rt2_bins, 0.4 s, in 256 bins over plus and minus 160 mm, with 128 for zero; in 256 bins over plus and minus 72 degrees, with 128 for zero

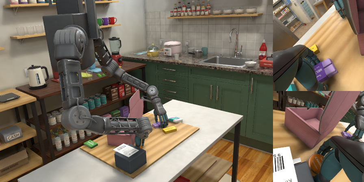R 292 -106 28, -13 0 -99, -2 100 1, 74, tips 15 2 124, 21 91 126, 4 91 125, -12 92 122. L 433 195 26, 1 0 -100, -42 91 -1, 63, tips 15 -8 124, 21 -86 126, 4 -86 125, -12 -87 122. Base. Camera 358 -1312 768, -4 95 -32, 100 2 -7

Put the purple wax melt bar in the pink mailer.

0 128 128 129 128 128 128 86 128 133 128 128 125 128 128 124 128 128 124 128 128 128 129 128 128 128 112 128 124 128 128 131 128 128 132 128 128 132 128 128 128 128
